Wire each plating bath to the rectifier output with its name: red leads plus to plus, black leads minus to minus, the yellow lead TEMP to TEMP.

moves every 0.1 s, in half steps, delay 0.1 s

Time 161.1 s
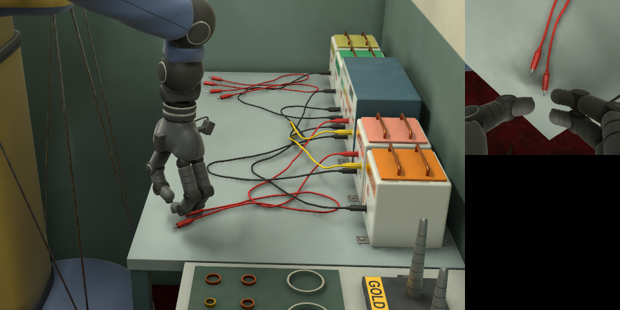C526 R476669528491600500566506426020t500478659i515520660m485520660e404528482

R529548517511506510500e563516513
R509542510e537516509
R499528504502502500500
R496512501
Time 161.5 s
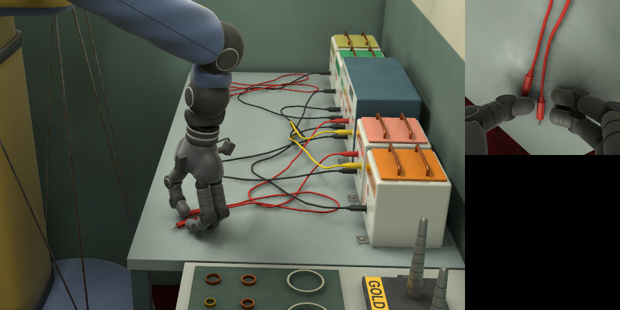C526 R480679530486599505564513424019t500478659i515519659m485520660e413530484

R495504503i500501501
Rt500505500i500496501m500495500
hold
R497502503t500505500m500495500
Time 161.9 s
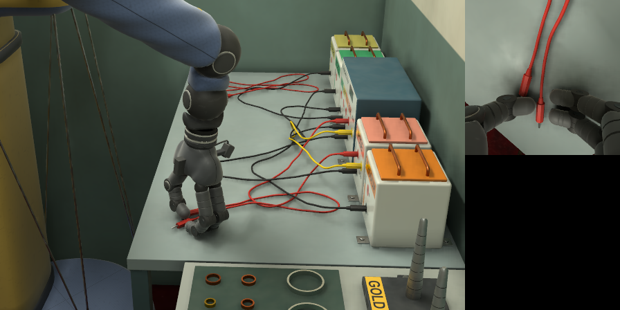C526 R480679530488599505564512424015t500480659i515517659m485518660e413530484

Rt500504500i500497502m500495500
Rt500498500i500497502m500495500
Rm500495500
Ri500497502m500500499
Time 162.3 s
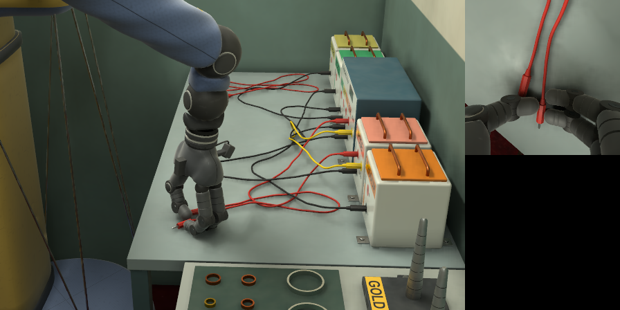C526 R480679530488599505564512424007t500483659i515512659m485513660e413530484

Ri500497502m500502500
Ri500497502
Rt500502500i500502501m500499500
Rt500510496i500497498m500492497
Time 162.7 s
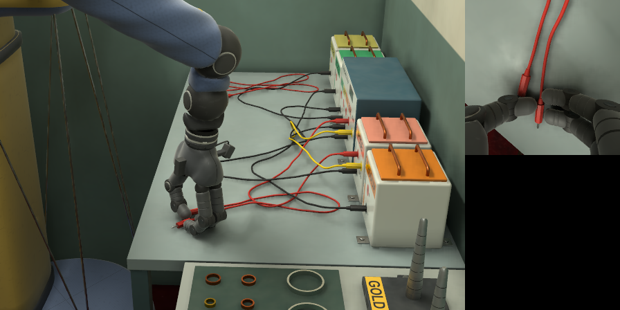C526 R480679530487599505564512424007t500481659i515508659m485513660e413530484

Rt500518490i500490494m500485493
Rt500520488i500487493m500484491
hold
Ri500487493m500484491
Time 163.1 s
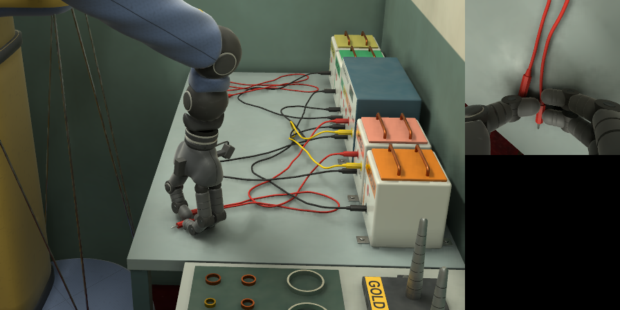C526 R480679530487599505564512424001t500486658i515507658m485511659e414531484

Rt500518488
Rt500519487i500486492m500483490
Rm500482490
hold
R497478503500496500500t500520486i500485491
R499440502500486500500
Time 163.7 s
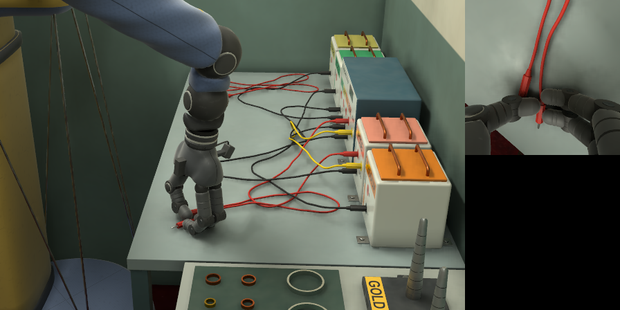C526 R480678530487599505564513425001t500486658i515507659m485511660e413530484

R505412503500466498500t500519488i500486492m500483490
R514402505497440497500t500517489i500488493m500484491
R527414508495422497500t500519488i500486492m500482490
R547434507495414497500t500521485i500484490m500481488e537484507
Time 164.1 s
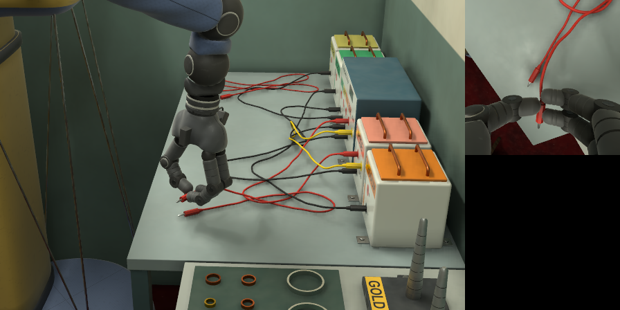C526 R483660531489599499589509455000t500486658i515507659m485511660e410526483

R563456505498412499500t500522485i500483490m500480488e550482510
R571470505498412499500t500522484i500483489
R572480507499412496500
R572486506501412496500t500522484i500483489m500479487
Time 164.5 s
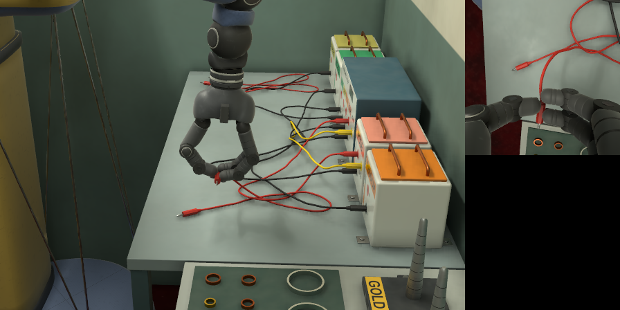C526 R498653531494600492598507519000t500486659i515507659m485511661e420524485

R571490505501412496500
R574494506500412494500e534494510
R573498504500412494500
R575498504503412495500
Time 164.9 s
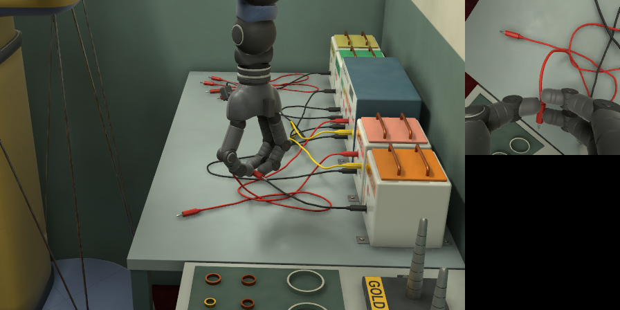C526 R514652532503600492566504575000t500486659i515507660m485511661e428523488

R575500504503412497500
R582502504505414497500e543496516
R591508502503426497500
R606516502501448498500
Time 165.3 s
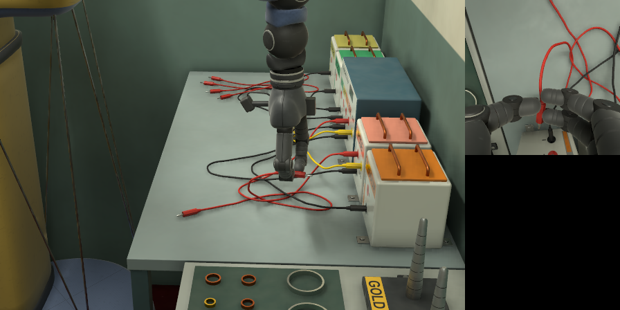C526 R533654532508600499511500599000t500486659i515507660m485511661e438522492

R599524502501470498500
R579526501
R546518501
R515506502
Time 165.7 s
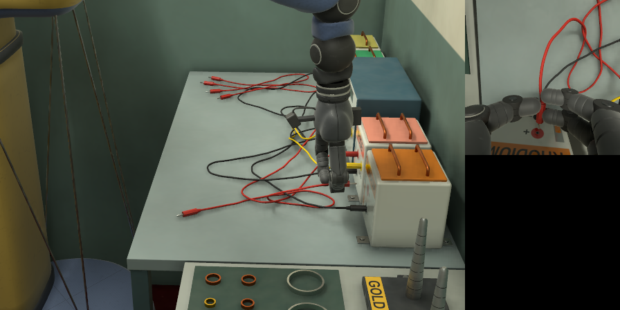C526 R550660532508600501497499600000t500486659i515507660m485511661e451525498

Rt500521485i500484489m500480488
R496494501t500518488i500486491m500483490
Rt500516489i500487492m500484491
hold
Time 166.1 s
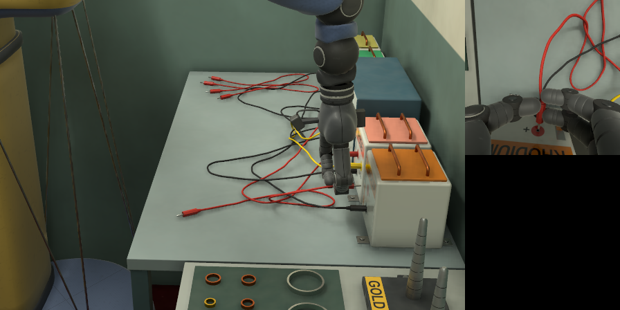C526 R551660532509600501498500600000t500486659i515507660m485511661e451525498

hold
hold
hold
hold
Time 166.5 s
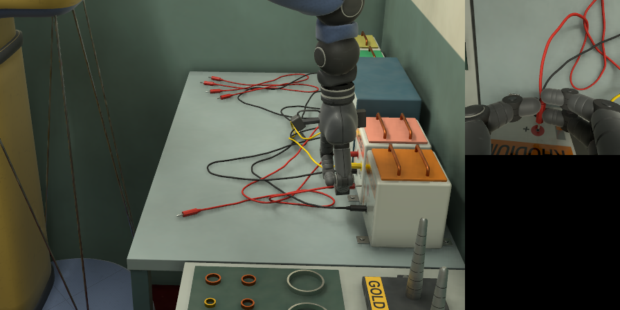C526 R551660532509600501498500600000t500486659i515507660m485511661e451525498

hold
hold
R500498502499500502500
R505502503
R509504504499500504500
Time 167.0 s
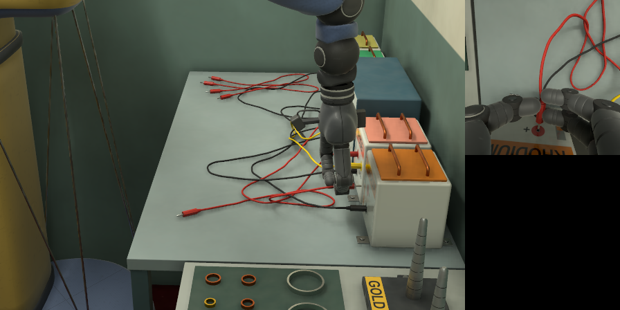C526 R551660532508600500498500600000t500486659i515507660m485511661e453525499

R509502502e527500516
R507500502
R506500500
R507502502
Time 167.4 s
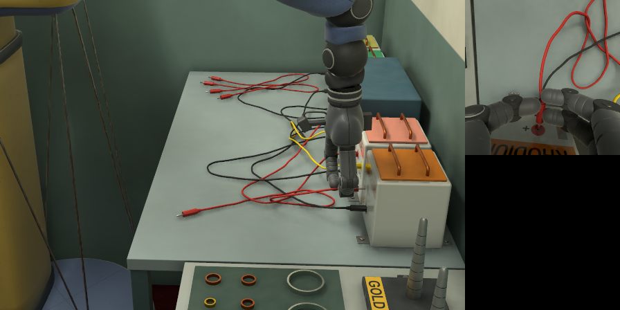C526 R553661532506600500498500600000t500486659i515507660m485511661e456525501

R509500502
R509498502
R511496501
R511496501t500519488i500486491m500482490
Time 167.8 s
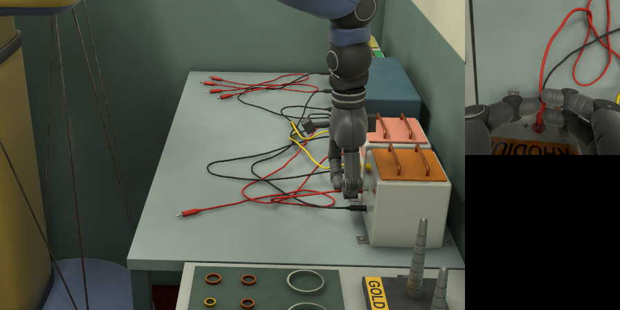C526 R555662532506600500498500600000t500486659i515507660m485511661e458525502

R513496501t500521486i500484489m500481488
R513494503t500523484i500482488m500479487
R515492502
R515490502
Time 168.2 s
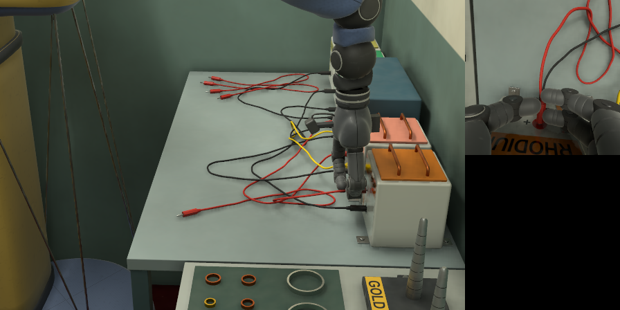C526 R557662532506600500498500600000t500486659i515507660m485511661e459526503

R516490504
R516490504
hold
hold
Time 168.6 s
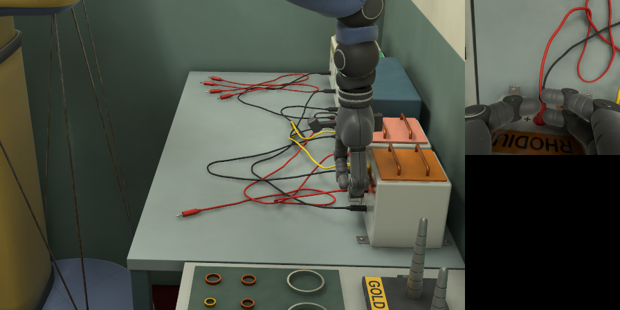C526 R557661532506600500498500600000t500487659i515507660m485511661e460526504

R517488504
Rt500522484
R511488503t500516489i500489492m500485491
R503490503t500503496i500502497m500499496
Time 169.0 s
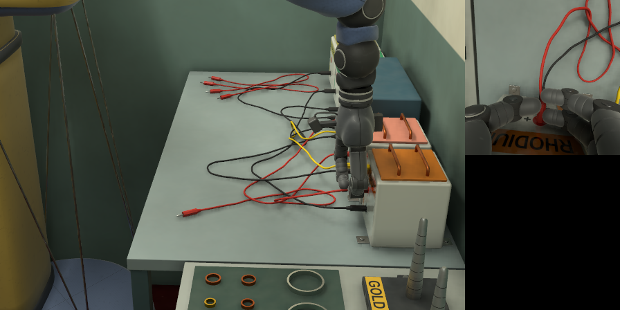C526 R557661532506600500498500600000t500487659i515507660m485511661e460526504

R501490504t500493500i500512499m500508498
Rt500491501i500513500m500510499
Rt500491501i500512501m500510501
R493490504t500496500i500506501m500505501
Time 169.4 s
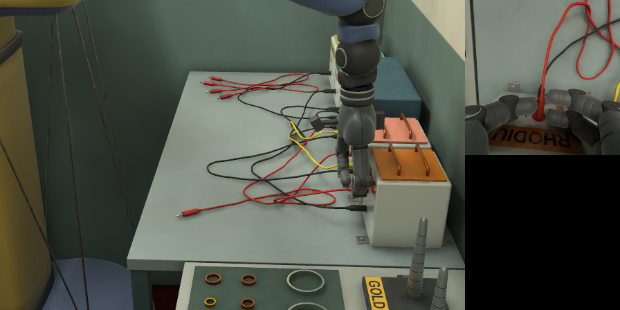C526 R559661532506600500498500600018t500479660i515519660m485519660e460525504

R480472503i500501500m500501500
R463452501t500501499i500499500
R431448503500496500500e446476466
R401458507500486500500
